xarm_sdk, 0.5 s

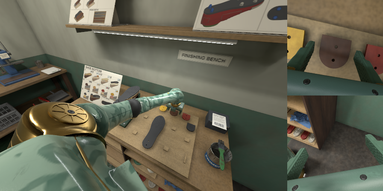R 310 -425 66, 60 53 -61, 77 -60 24, 110. L 637 361 43, 35 14 -93, 38 -93 0, 76. Base. Head 52 37. Camera 111 68 614, 49 62 -61, 78 -62 0
right.set_servo_cartesian([310.2, -425.0, 66.0, 158.6, -49.3, 68.7])
right.set_gripper_position(850)
left.set_servo_cartesian([637.4, 361.3, 42.8, 179.8, -21.8, 22.3])
left.set_gripper_position(585)
base.move(0.0, 0.0, 0.0)
head.move(51.6, 37.4)

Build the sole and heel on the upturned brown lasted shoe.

left.set_servo_cartesian([637.4, 360.3, 36.0, 180.1, -22.3, 22.1])
left.set_gripper_position(346)
base.move(0.0, -0.1, 0.0)
